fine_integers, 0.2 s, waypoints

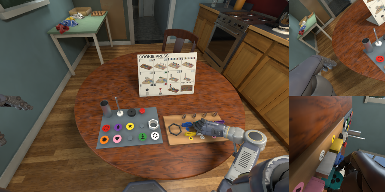R 424 -349 801, 85 3 -53, -4 100 0, 27, tips 15 17 125, 14 75 125, 7 44 65, -10 42 57, -22 41 52. L 322 369 1082, 0 0 -100, -100 0 0, 96, tips 15 12 123, 21 -106 124, 4 -106 125, -13 -107 122, -28 -104 102. Base. Camera 111 -6 1391, 68 -6 -73, -8 -100 0
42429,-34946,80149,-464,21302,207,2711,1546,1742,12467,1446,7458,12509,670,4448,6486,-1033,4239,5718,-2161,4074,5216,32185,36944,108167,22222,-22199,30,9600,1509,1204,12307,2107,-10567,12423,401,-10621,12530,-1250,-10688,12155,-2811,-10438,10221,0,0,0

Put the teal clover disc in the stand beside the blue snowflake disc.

42450,-34902,80113,-457,21316,235,2944,1546,1542,12467,1447,7658,12509,672,4450,6477,-1053,4267,5701,-2123,4072,5210,32207,36925,108176,22221,-22198,39,9600,1509,1204,12307,2107,-10567,12423,401,-10621,12530,-1250,-10688,12155,-2811,-10438,10221,3,-4,0
